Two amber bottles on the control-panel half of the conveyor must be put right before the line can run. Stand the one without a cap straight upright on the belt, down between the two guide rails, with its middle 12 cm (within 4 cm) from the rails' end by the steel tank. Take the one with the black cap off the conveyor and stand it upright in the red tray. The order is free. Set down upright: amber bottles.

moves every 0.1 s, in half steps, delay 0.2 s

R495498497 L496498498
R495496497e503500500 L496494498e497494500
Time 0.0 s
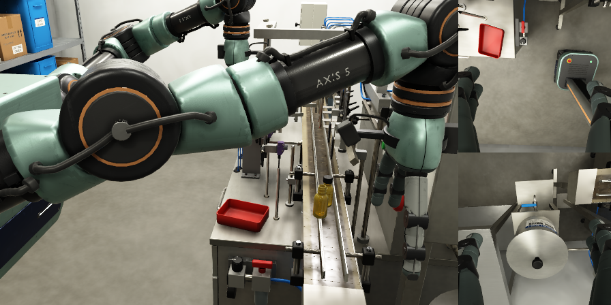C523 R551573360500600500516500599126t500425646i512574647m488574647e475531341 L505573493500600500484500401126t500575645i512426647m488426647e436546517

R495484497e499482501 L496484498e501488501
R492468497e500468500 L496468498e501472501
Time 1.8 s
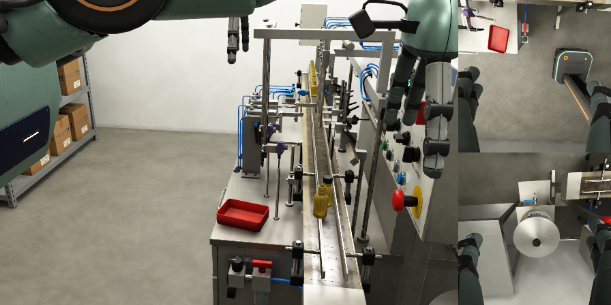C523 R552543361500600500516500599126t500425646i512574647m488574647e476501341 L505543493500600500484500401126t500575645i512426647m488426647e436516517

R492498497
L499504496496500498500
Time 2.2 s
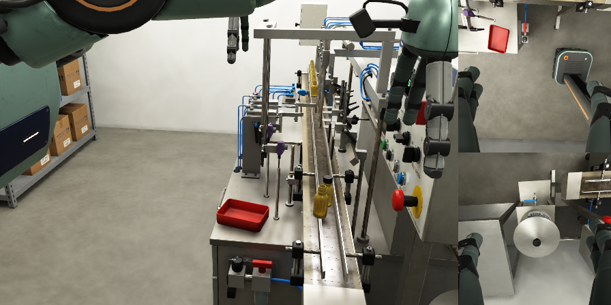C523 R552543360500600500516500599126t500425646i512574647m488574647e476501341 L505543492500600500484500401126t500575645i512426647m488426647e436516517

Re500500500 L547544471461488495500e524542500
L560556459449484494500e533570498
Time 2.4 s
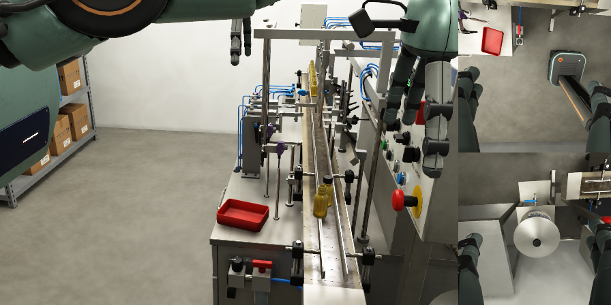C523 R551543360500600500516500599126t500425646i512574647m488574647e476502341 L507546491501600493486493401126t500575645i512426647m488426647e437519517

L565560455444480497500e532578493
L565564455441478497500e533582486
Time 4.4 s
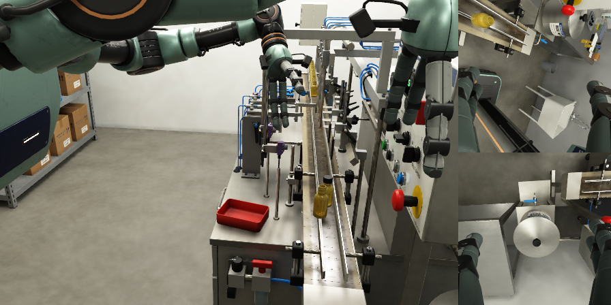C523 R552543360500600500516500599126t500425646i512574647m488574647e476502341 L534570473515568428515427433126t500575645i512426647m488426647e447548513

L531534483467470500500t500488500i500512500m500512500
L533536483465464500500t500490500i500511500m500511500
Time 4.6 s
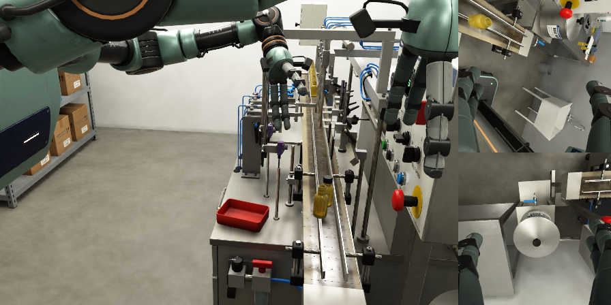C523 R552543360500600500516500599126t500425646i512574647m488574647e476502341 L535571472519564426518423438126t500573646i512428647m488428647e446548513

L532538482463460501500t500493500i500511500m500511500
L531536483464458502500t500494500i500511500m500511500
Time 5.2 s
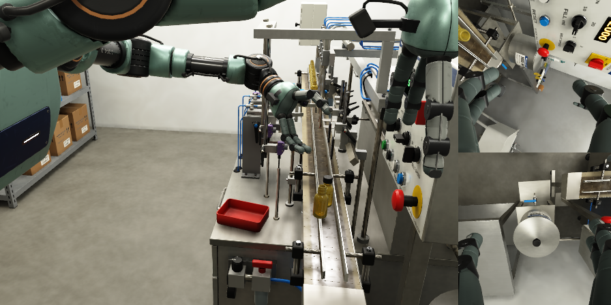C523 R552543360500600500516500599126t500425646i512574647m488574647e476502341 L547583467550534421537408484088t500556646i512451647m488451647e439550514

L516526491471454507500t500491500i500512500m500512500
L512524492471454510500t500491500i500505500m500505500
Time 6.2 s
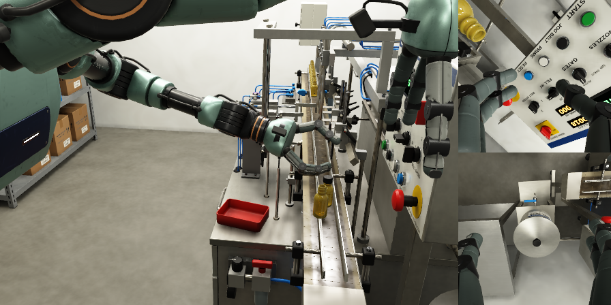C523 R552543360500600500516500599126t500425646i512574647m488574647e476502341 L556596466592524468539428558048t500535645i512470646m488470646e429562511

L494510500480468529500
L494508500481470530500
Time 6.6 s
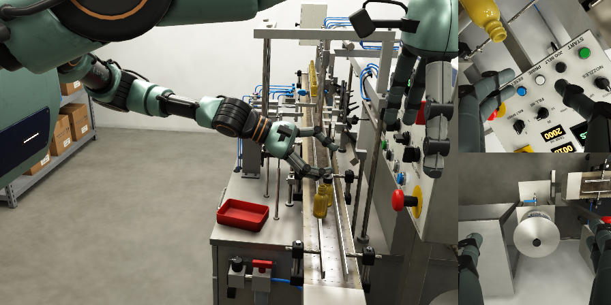C523 R551543360500600500516500599126t500425646i512574647m488574647e476502341 L556599466591539486535445576048t500534645i512468647m488468647e430570508

L495508497483474534500
L493506498484476536500
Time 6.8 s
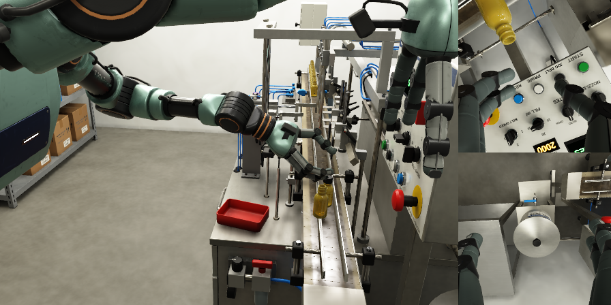C523 R552543360500600500516500599126t500425646i512574647m488574647e476502341 L555600466587549492533454583048t500534645i512468647m488468647e431573505

L492506497484478536500
L492506497482480537500
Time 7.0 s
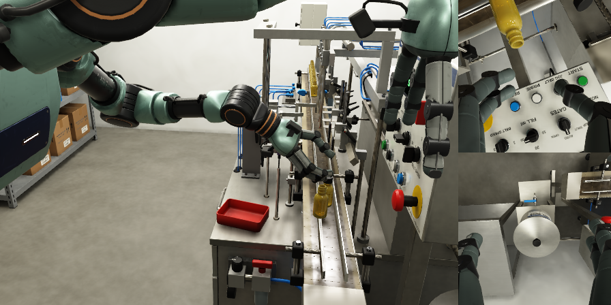C523 R552543360500600500516500599126t500425646i512574647m488574647e476502341 L555602466581559496530464588048t500534645i512468647m488468647e435577502

L489504497482482540500
L489502497482482540500
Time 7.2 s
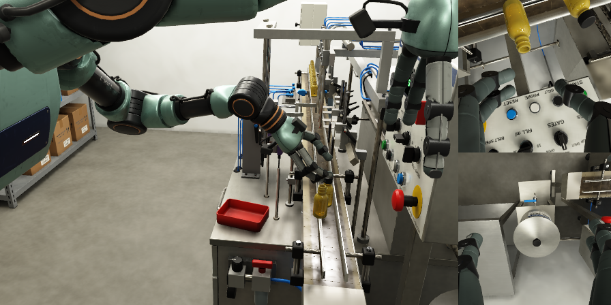C523 R552543360500600500516500599126t500425646i512574647m488574647e476502341 L554603466572569498528473592048t500534645i512468647m488468647e439581498

L488500495484484539500
L488500495485486537500
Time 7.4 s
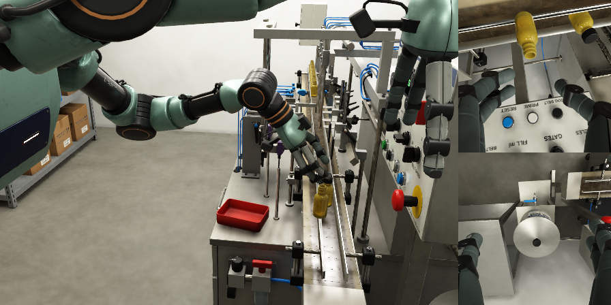C523 R552543360500600500516500599126t500425646i512574647m488574647e476502341 L553604466561579498525483595048t500534645i512468647m488468647e445583494

L488498495490490531500
L488496495492492524500
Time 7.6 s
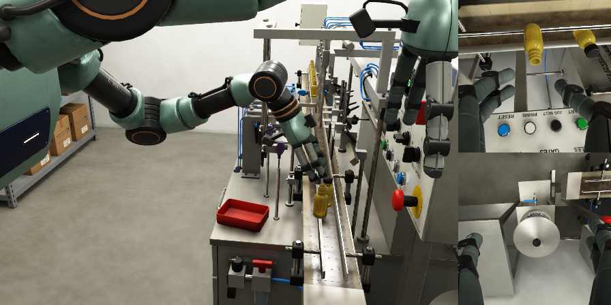C523 R552543360500600500516500599126t500425646i512574647m488574647e476502341 L552604465550586496521492597048t500534645i512468647m488468647e451584490

L492496497496496514500
hold
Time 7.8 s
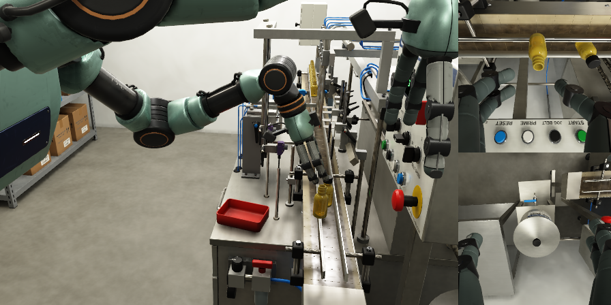C523 R552543360500600500516500599126t500425646i512574647m488574647e476502341 L551604465542590495519497598048t500534645i512468647m488468647e456584486

hold
L496498498500500500500
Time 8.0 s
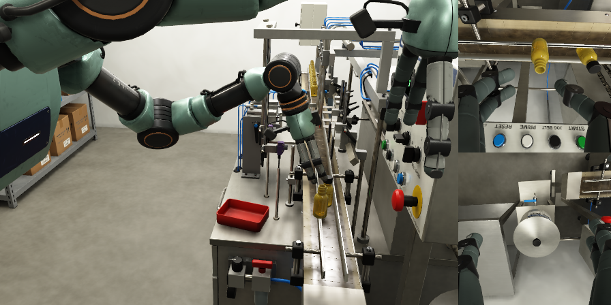C523 R552543360500600500516500599126t500425646i512574647m488574647e476502341 L550604465537593494518500598048t500534645i512468647m488468647e458584485

hold
L504510502500498500500
L517532507
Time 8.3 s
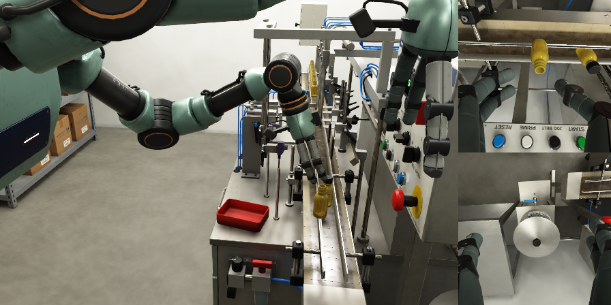C523 R552543360500600500516500599126t500425646i512574647m488574647e476502341 L550604465537593494518500598048t500534645i512468647m488468647e458584485

L519544507499498499500
L512546505
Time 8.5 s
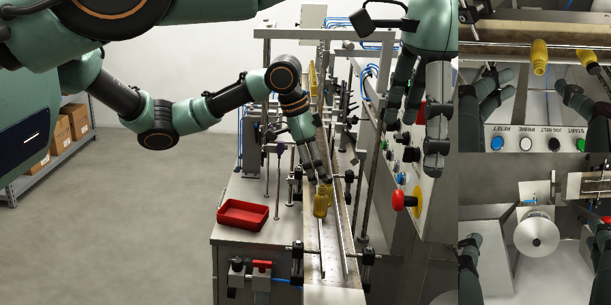C523 R552543360500600500516500599126t500425646i512574647m488574647e476502341 L551606465536593494517500599048t500534645i512468647m488468647e458584484

L504544502
L500544500
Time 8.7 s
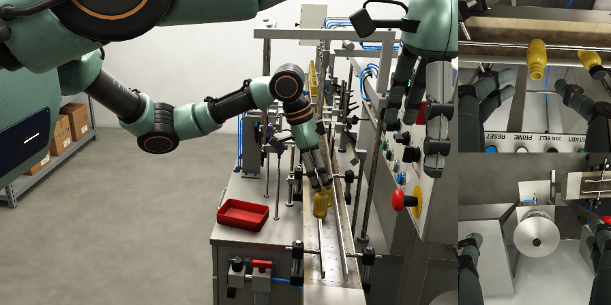C523 R552543360500600500516500599126t500425646i512574647m488574647e476502341 L554611466537593493516501599048t500534645i512468647m488468647e459586482

L497540500
L497536497
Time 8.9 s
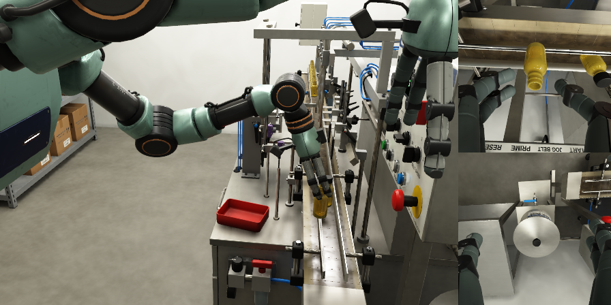C523 R552543360500600500516500599126t500425646i512574647m488574647e476502341 L554616466537593493516501599048t500534645i512468647m488468647e458587481

L497524497
L496510498
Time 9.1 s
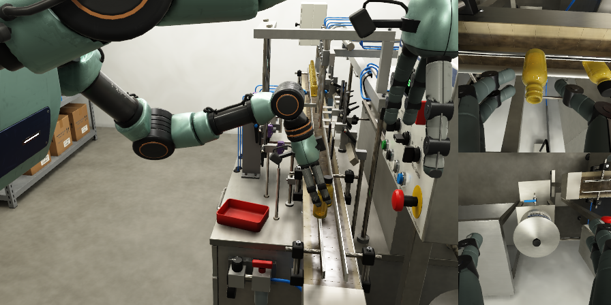C523 R552543360500600500516500599126t500425646i512574647m488574647e476502341 L554621466537593493516501599048t500534645i512468647m488468647e456588480

L497500500
hold
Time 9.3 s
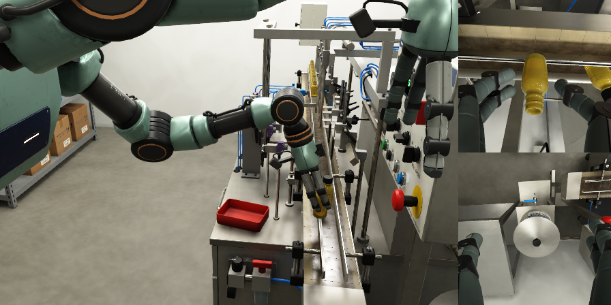C523 R552543360500600500516500599126t500425646i512574647m488574647e476502341 L554623466537593493516501599048t500534645i512468647m488468647e456589479

hold
hold
hold
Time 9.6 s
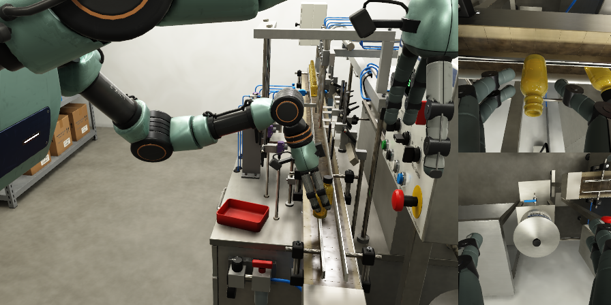C523 R552543360500600500516500599126t500425646i512574647m488574647e476502341 L554624466537593493516500599048t500534645i512468647m488468647e456589479

L499496499
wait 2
L497498497
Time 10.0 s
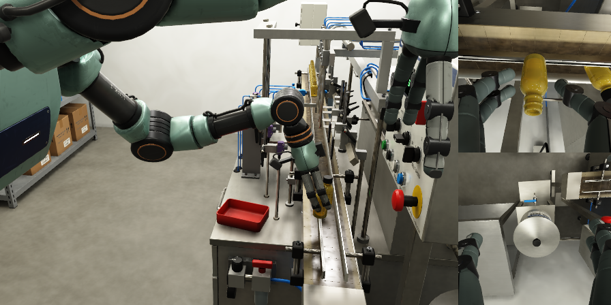C523 R552543360500600500516500599126t500425646i512574647m488574647e476502341 L554623466537593493516500599048t500534645i512468647m488468647e456589479

hold
Lt500496500i500504500m500504500
Lt500495500i500505500m500505500
Lt500495500i500505500m500505500
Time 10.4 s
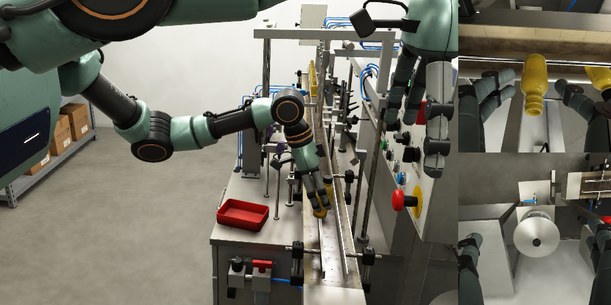C523 R552543360500600500516500599126t500425646i512574647m488574647e476502341 L554624466537593493516500599048t500534645i512468647m488468647e456589479

Lt500495500i500505500m500505500
Lt500495500i500505500m500505500
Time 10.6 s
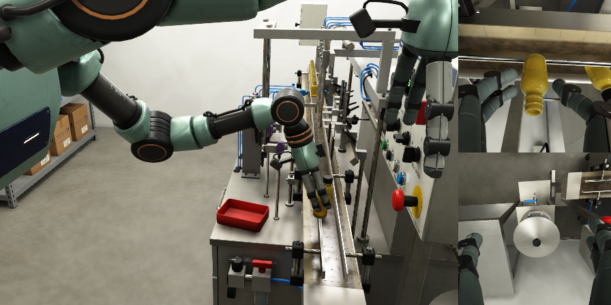C523 R552543360500600500516500599126t500425646i512574647m488574647e476502341 L554624466537593493516500599041t500530645i512472647m488472647e456589479

Lt500495500i500505500m500505500
Lt500495500i500505500m500505500
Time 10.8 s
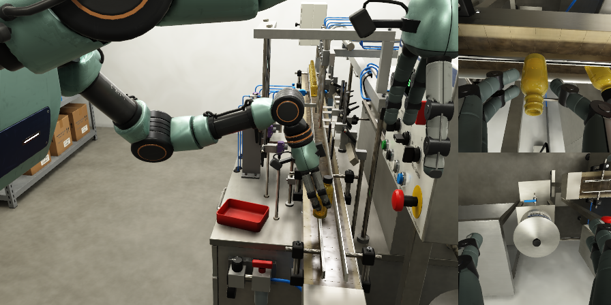C523 R552543360500600500516500599126t500425646i512574647m488574647e476502341 L554624466537593493516500599036t500527645i512474647m488474647e456589479

Lt500495500i500505500m500505500
Lt500501500i500501500m500505500
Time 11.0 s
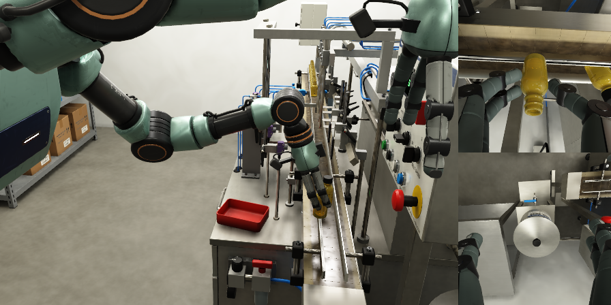C523 R552543360500600500516500599126t500425646i512574647m488574647e476502341 L554624466537593493516500599030t500524645i512477647m488477647e456589479

Lt500501500m500505500
Lt500496499i500504499m500502499
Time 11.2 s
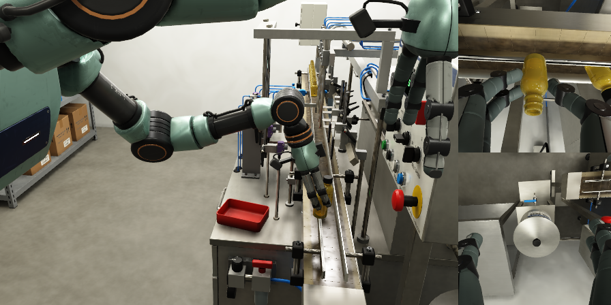C523 R552543360500600500516500599126t500425646i512574647m488574647e476502341 L554623466537593493516500599027t500523646i512478647m488480647e456589479

Lt500489497i500507498m500504498
Lt500487497i500508498m500505498
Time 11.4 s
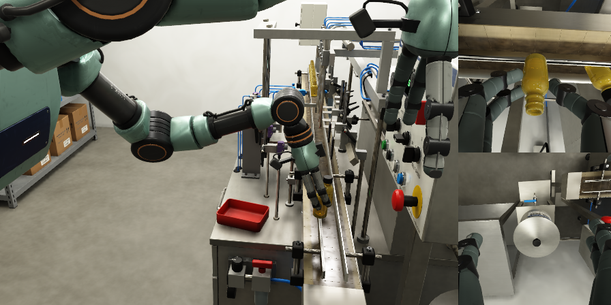C523 R552543360500600500516500599126t500425646i512574647m488574647e476502341 L554623466537593493516500599028t500525646i512478647m488482647e456589479

Lt500489497
L497494497i500509497m500506498
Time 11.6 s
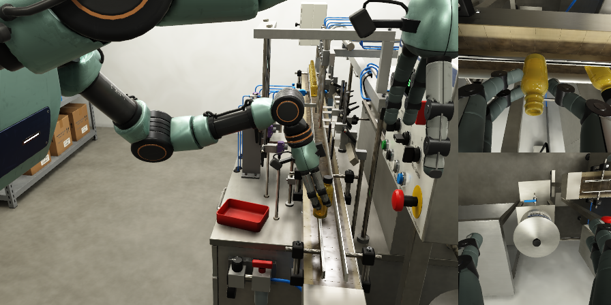C523 R552543360500600500516500599126t500425646i512574647m488574647e476502341 L554624466537593493516500599026t500523645i512478647m488481646e456589479

L499480496t500491497
L498468489
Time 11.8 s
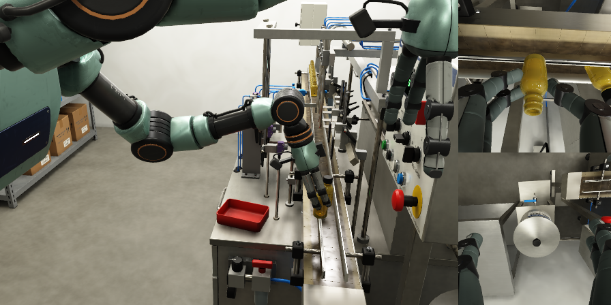C523 R552543360500600500516500599126t500425646i512574647m488574647e476502341 L554623466537593493516500599025t500522646i512478647m488481647e456589479

L501472462
L504488435
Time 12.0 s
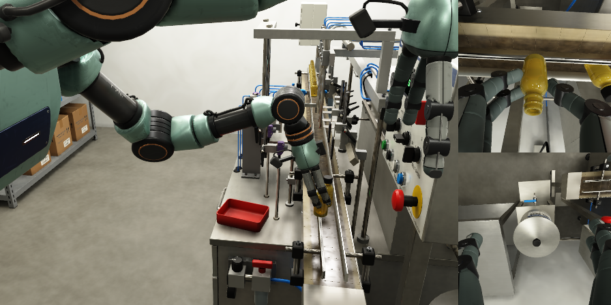C523 R552543360500600500516500599126t500425646i512574647m488574647e476502341 L554622466537593493516501599025t500522646i512478647m488481646e456589479

L506496422
L504500427
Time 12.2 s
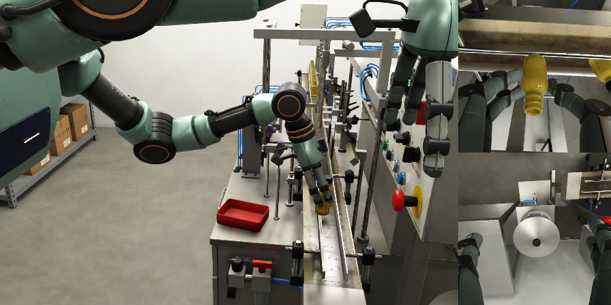C523 R552543361500600500516500599126t500425646i512574647m488574647e476502341 L555619461537593493516501599025t500522646i512478647m488481646e457590477

L503500441
L501498456
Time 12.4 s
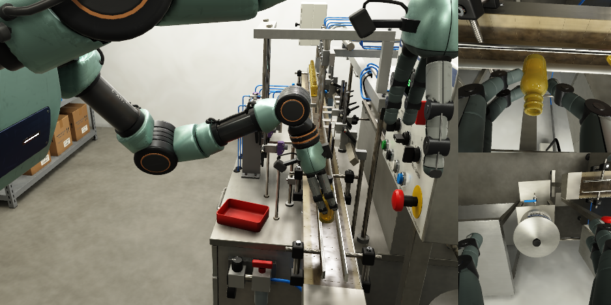C523 R552543360500600500516500599126t500425646i512574647m488574647e476502341 L555619453537593493516501599025t500522646i512478647m488481646e459593470

L498498477
L498498491
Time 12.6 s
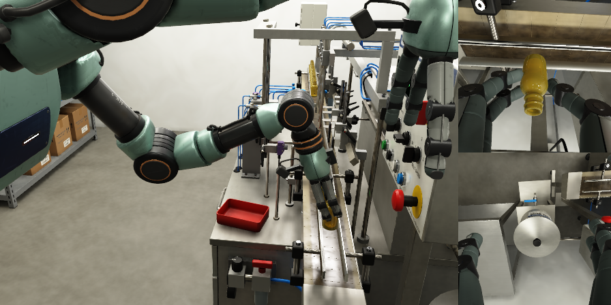C523 R552543360500600500516500599126t500425646i512574647m488574647e476502341 L556620447537593494516500599025t500522646i512478647m488481646e461595464

hold
hold
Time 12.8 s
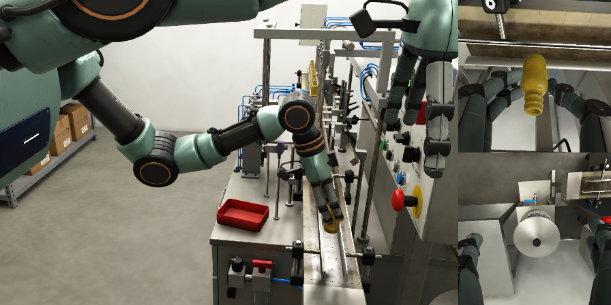C523 R552543360500600500516500599126t500425646i512574647m488574647e476502341 L556620446537593494516500599025t500522646i512478647m488481646e461595461

L499506499
L500514500
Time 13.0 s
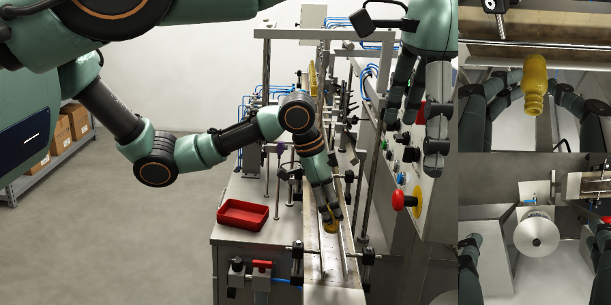C523 R552543361500600500516500599126t500425646i512574647m488574647e476502341 L556620446537593494516500599025t500522646i512478647m488481646e461595461

L500522500
L499526499
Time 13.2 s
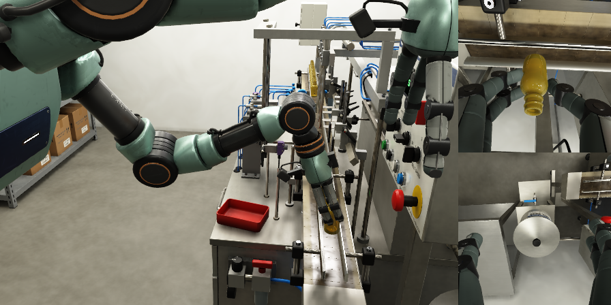C523 R552543360500600500516500599126t500425646i512574647m488574647e476502341 L556621446537593493516500599025t500522646i512478647m488481646e461596461

L496530498
L496530498
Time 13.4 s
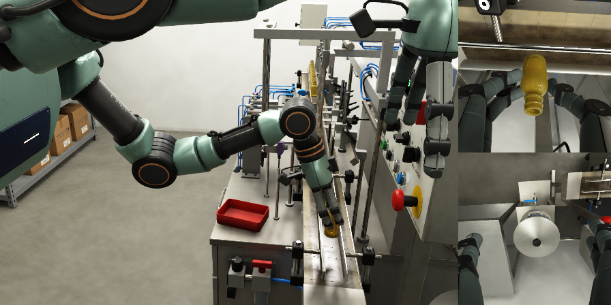C523 R552543360500600500516500599126t500425646i512574647m488574647e476502341 L557624446537593494516500599025t500522646i512478647m488481646e460596460

L497526497
L497518497
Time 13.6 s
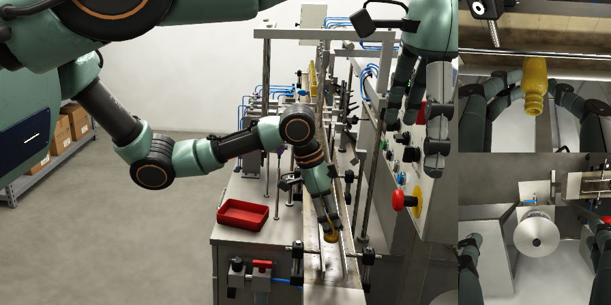C523 R552543360500600500516500599126t500425646i512574647m488574647e476502341 L556627446537593494516500599025t500522646i512478647m488481646e459597460

L497512500
L497506500
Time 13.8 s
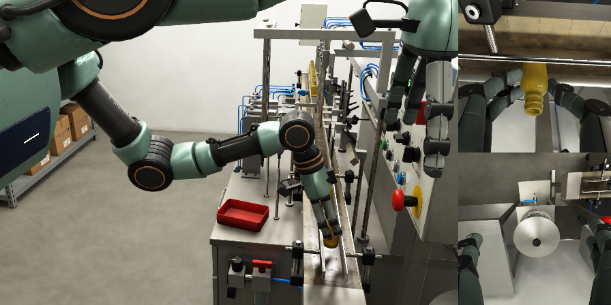C523 R552543360500600500516500599126t500425646i512574647m488574647e476502341 L556630446537593493516501599025t500522646i512478647m488481646e459597459

hold
hold
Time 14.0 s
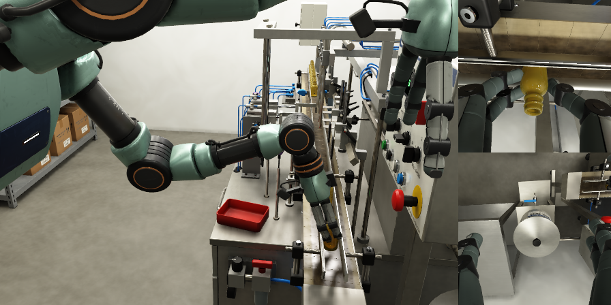C523 R552543360500600500516500599126t500425646i512574647m488574647e476502341 L556632446537593493516501599025t500522646i512478647m488481646e458598459

hold
Lt500495498i500504499m500503499
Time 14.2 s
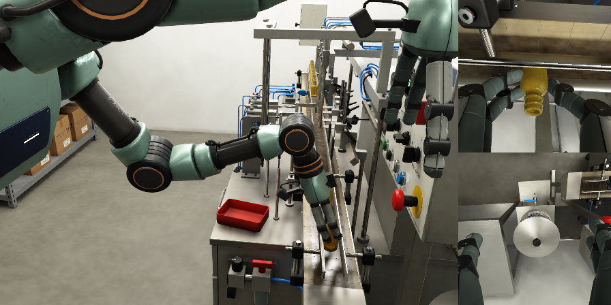C523 R552543360500600500516500599126t500425646i512574647m488574647e476502341 L556632446537593493516500599025t500522646i512478647m488481646e458598459

Lt500500499i500501500m500501500
Lt500501500i500499500m500498500
Lt500502500i500497500m500497500
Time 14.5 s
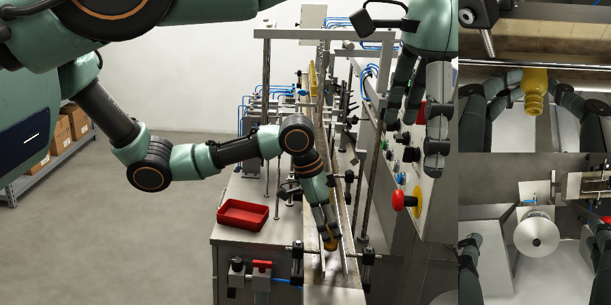C523 R552543360500600500516500599126t500425646i512574647m488574647e476502341 L556632446537593493516500599025t500522646i512478647m488481646e458598459

Lt500503500i500496500m500496500
Lt500508500i500492500m500491500
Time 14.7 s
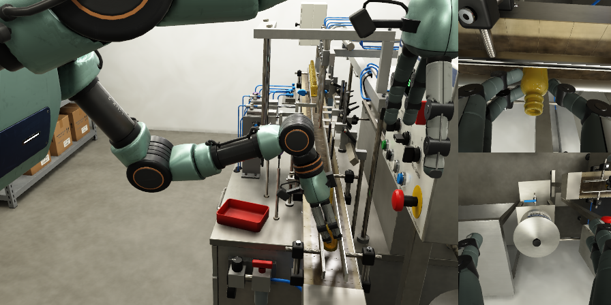C523 R552543360500600500516500599126t500425646i512574647m488574647e476502341 L556632446537593493516500599028t500524645i512478647m488481647e458598459

Lt500508500i500492500m500490500
Lm500492500
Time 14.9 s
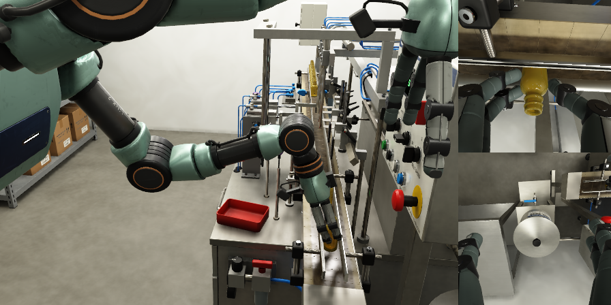C523 R552543360500600500516500599126t500425646i512574647m488574647e476502341 L556632446537593493516500599031t500525646i512476647m488478647e458598459

hold
hold
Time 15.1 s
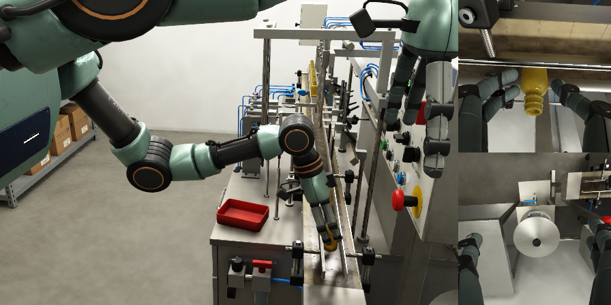C523 R552543360500600500516500599126t500425646i512574647m488574647e476502341 L556632446537593493516500599042t500531646i512470647m488472647e458598459

L497484500
L497460500
